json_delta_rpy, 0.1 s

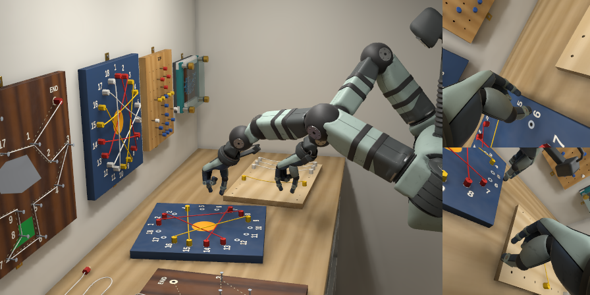R 481 -72 892, 0 0 -100, 97 -25 1, 13, tips 13 21 105, 13 58 105, 5 36 63, -8 34 56. L 677 1 889, 0 0 -100, -97 25 0, 14, tips 13 -20 105, 12 -58 105, 6 -36 62, -8 -33 55. Base. Camera 106 1534 1482, 33 -91 -27, -94 -34 -1

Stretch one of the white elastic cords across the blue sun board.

{"right": {"position": {"x": -0.6, "y": -0.8, "z": 0.3}}, "left": {"position": {"x": -0.6, "y": -0.8, "z": 0.5}}, "base": {"forward": 1.9, "left": -19.4, "turn_left": -1.6}}
